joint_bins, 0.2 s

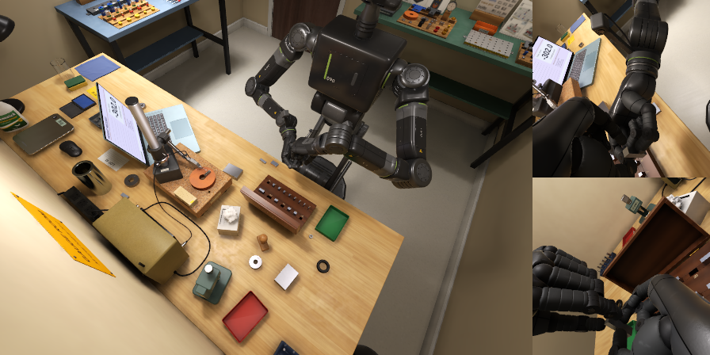R joints 20 31 -57 122 -7 -30 145, 394 62 942, 16 99 1, 94 -15 -31, 1, tips 17 35 106, 19 56 108, 6 45 63, -10 42 56, -22 42 51. L joints 61 33 -52 109 86 -84 -28, 397 52 970, 3 3 -100, 6 100 3, 10, tips 15 -29 124, 15 -64 125, 6 -44 74, -10 -40 66, -22 -39 59. Torso joints 298. Base. Camera 943 254 1712, -45 -30 -84, -60 80 4

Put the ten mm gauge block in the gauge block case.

128 128 128 128 128 128 128 1 128 128 128 128 128 128 128 128 128 128 128 128 128 128 128 127 128 128 128 127 129 127 12 129 126 128 129 130 128 128 128 128 128 128 128 128 128 128 128 128 128 128
